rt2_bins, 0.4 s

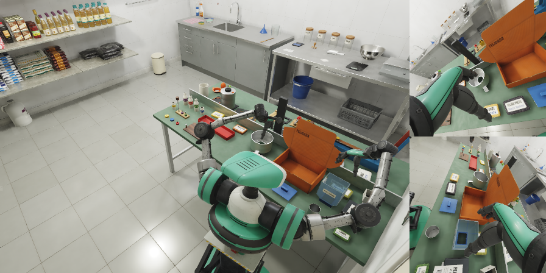R 527 -324 1128, -23 7 -97, 50 86 -5, 96, tips 15 -9 124, 21 102 125, 4 103 125, -13 104 122, -28 102 103. L 493 116 1193, 0 0 -100, -100 0 0, 96, tips 15 12 123, 21 -106 124, 4 -106 125, -13 -107 122, -28 -104 102. Base. Camera -592 -270 2076, 61 47 -63, 59 -81 -3

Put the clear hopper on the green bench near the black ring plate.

0 132 136 74 139 134 179 0 128 128 128 128 128 128 128 128 128 128 128 128 128 128 128 128 128 128 128 128 128 0 128 128 128 128 128 128 128 128 128 128 128 128 128 128 128 128 128 128
